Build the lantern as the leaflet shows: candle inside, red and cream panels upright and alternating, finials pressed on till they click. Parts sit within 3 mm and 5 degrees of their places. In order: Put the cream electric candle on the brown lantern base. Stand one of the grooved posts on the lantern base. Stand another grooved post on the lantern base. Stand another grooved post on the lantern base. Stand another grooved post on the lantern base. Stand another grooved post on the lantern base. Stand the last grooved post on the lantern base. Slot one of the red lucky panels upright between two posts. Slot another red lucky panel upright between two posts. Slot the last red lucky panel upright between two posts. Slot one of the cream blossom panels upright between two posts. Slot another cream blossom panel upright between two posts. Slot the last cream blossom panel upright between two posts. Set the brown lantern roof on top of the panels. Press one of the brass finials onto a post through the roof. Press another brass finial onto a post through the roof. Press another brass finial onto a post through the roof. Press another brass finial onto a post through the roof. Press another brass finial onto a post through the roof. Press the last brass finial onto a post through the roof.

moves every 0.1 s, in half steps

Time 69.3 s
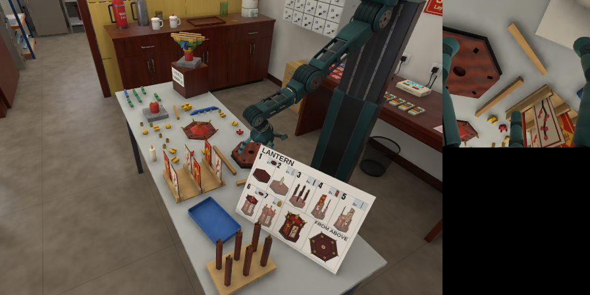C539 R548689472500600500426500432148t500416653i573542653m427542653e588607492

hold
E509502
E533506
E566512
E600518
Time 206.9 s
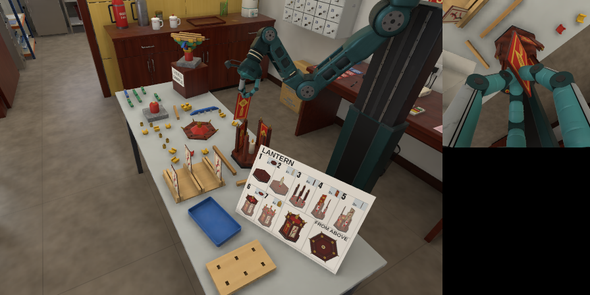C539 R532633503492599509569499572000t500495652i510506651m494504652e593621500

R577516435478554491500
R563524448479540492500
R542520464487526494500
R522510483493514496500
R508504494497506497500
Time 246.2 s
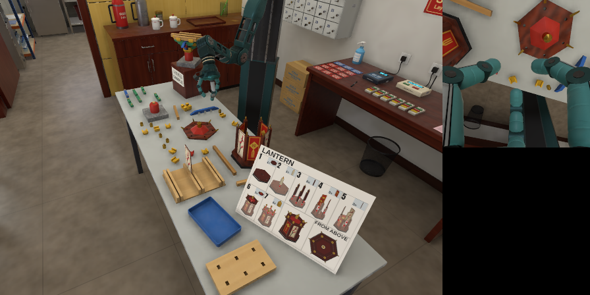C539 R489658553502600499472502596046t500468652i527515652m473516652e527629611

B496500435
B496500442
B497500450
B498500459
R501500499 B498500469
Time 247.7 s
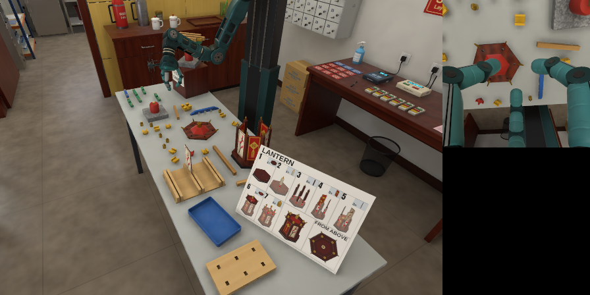C539 R435658576501600498517501598046t500468652i527515652m473516652e497629613

B555496424
B551496429
B545497440
B536498451
B526499466
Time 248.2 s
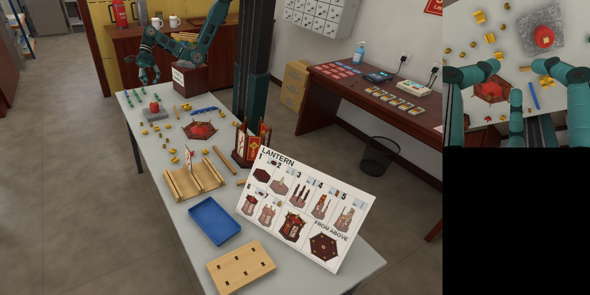C539 R404659589501600498539501592046t500468652i527515652m473516652e473629611

R506496500 B515499481
R509496498
hold
R506498500500500500500
hold
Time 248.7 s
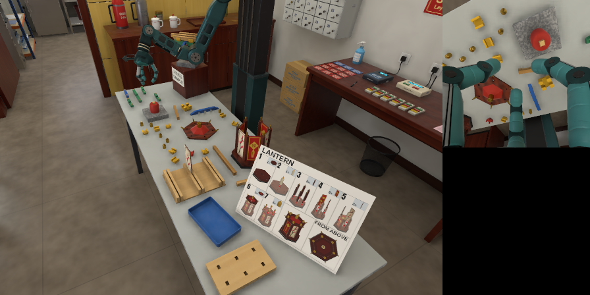C539 R403658590501600498541501591046t500468652i527515652m473516652e469629610

hold
hold
R506502485500498500500 B500500500
R518504468500496500500
R533510437502494499500
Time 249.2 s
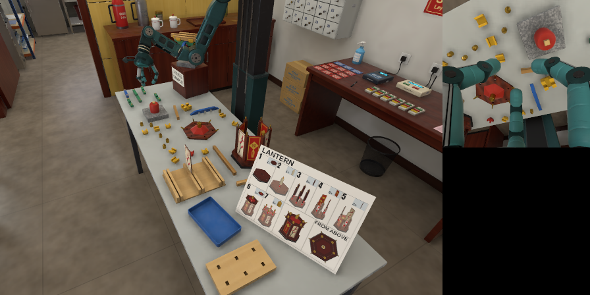C539 R405659585501600498539501592046t500468652i527515652m473516652e470629609

R546514407502490499500
R556518387502488499500
R560518380501488498500
R563518377501488498500
R565518377501486498500
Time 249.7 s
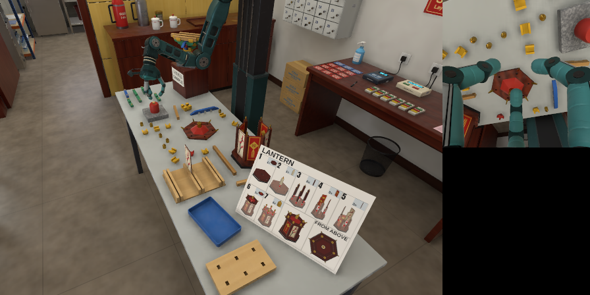C539 R419664556503600501529498596046t500468652i527515652m473516652e477631600

R566518380500486500500
R566518380498488499500
R567516378498488499500
R566516380498488499500
R568516380498488499500
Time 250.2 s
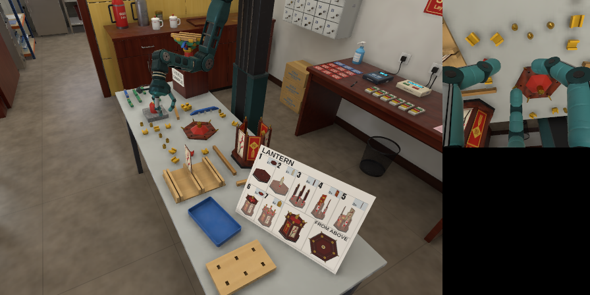C539 R437668525503600502518498598046t500468652i527515652m473516652e481630589

R570514381498488499500
R572514381499490502500
R572514381498490501500
R573512384498490501500
R571510385498490501500
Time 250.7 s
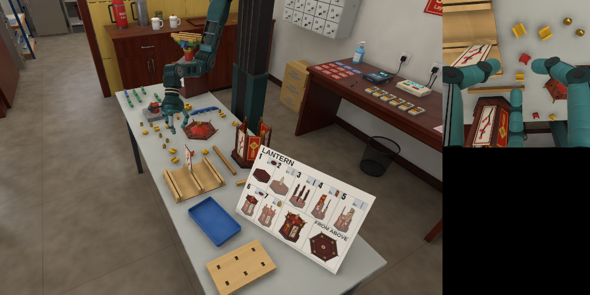C539 R456672494502600502509498600046t500468652i527515652m473516652e484624572

R566510396497492503500
R559508411495494503500
R543504440496496501500
R525500464498498501500
R509500484498498501500
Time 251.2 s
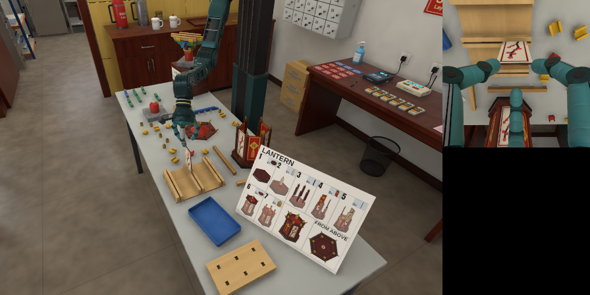C539 R467673477500600501504499600046t500468652i527515652m473516652e487615558

hold
hold
hold
R500512500t500503500i498499500m502499500
R502526501t500505500i496498500m504498500
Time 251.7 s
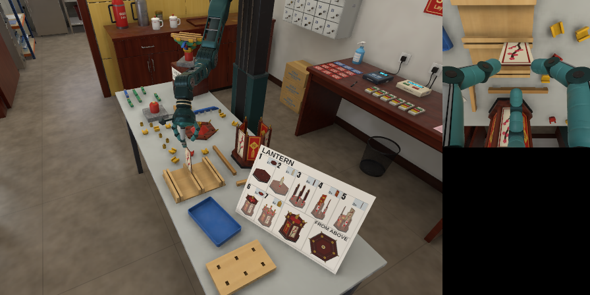C539 R467675477500600500504500600044t500470652i526515652m474515652e488614557

R502544501t500505500m504498500
R502556501t500505500i496498500m504498500
R500552500t500505500i496498500m504497500
R500536500t500505500m504498500
R500520500t500505500i496498500m504497500
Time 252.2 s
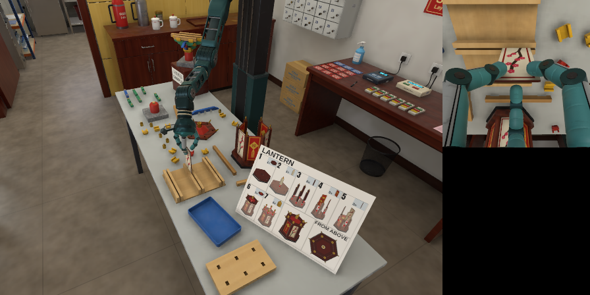C539 R468686477500600500504500600029t500478652i521512652m480512653e487613556

R500512500t500505500i496498500m504497500
Rt500505500i496498500m504497500
Rt500505500i496498500m505497500
Rt500505500i496498500m505497500
Rt500505500i496498500m505497500
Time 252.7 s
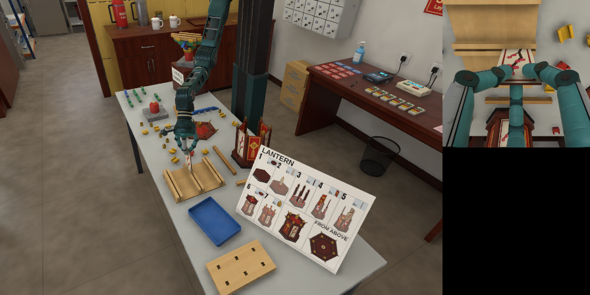C539 R468687477500600500504500600015t500486652i515509652m486508653e487612555

Rt500505500i496498500m505497500
Rt500505500i496498500m505497500
Rt500505500i496498500m505497500
Rt500499500i496498500m501500499
Ri496498500
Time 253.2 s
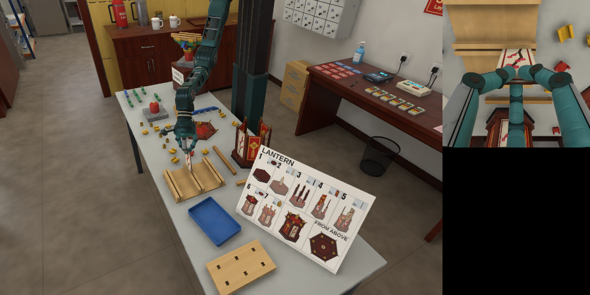C539 R468687477500600500504500600007t500489653i510506653m489506654e487612555

Ri495497500
Ri495497500
Rt500505498i495497497m506496497
Rt500513494i486492490m517490491
Rt500519489i478487482m525485482
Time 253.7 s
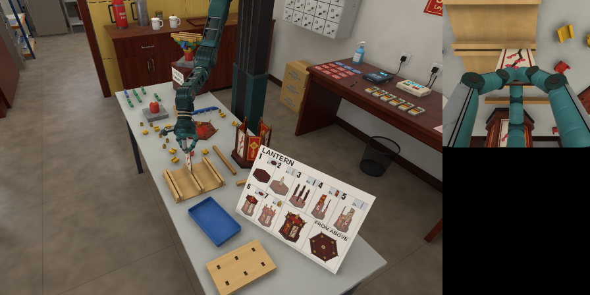C539 R468687477500600500504500600001t500492651i506503652m490506653e487612555

Rt500519488i476486480m527484480
hold
R500496500
R500482500i477487481
R500464500
R500444500
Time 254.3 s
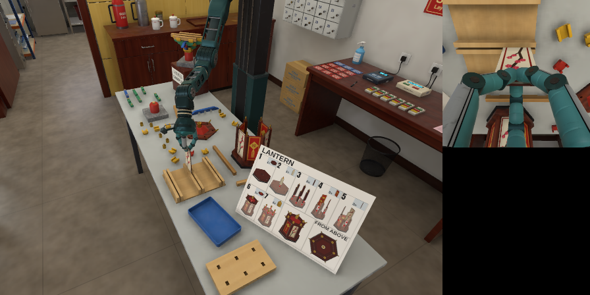C539 R468684477500600500504500600000t500493651i505503651m490506652e487614556

R505430504500498500500
R528424512500490500500
R555428524502480499500t500517489
R581428538502470499500
R599422546501464498500
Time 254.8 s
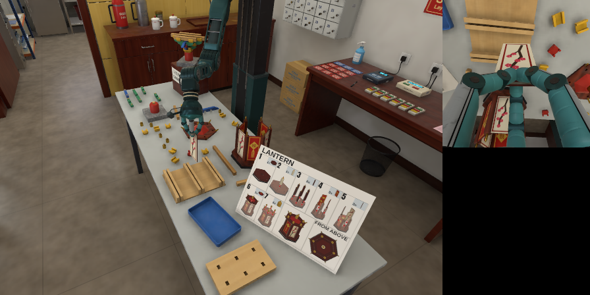C539 R477665481500600500492500600000t500493651i505503651m490506652e492619562

R608420552500460500500
R609420555500460500500
R608422557498460499500
R607424556499460498500
R608424559497458497500
